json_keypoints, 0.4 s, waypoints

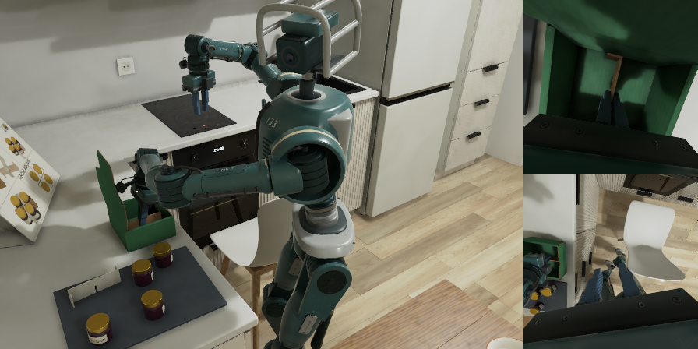R 338 -289 303, 1 0 -100, -59 -81 0, 30. L 518 -32 37, 19 11 -98, 53 -85 0, 3. Base. Camera 179 1115 839, -3 -87 -49, -100 3 0
{"right": {"points": [337.4, -288.5, 422.6, 352.9, -268.2, 302.6, 323.4, -309.0, 302.5]}, "left": {"points": [495.4, -45.3, 153.7, 523.6, -41.4, 36.6, 511.7, -22.2, 36.5]}, "base": [0.0, 0.0, 0.000]}

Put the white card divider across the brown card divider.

{"right": {"points": [337.8, -288.6, 422.5, 353.2, -268.3, 302.5, 323.7, -309.1, 302.4]}, "left": {"points": [495.1, -45.4, 152.1, 529.3, -51.6, 35.0, 505.0, -12.4, 34.9]}}
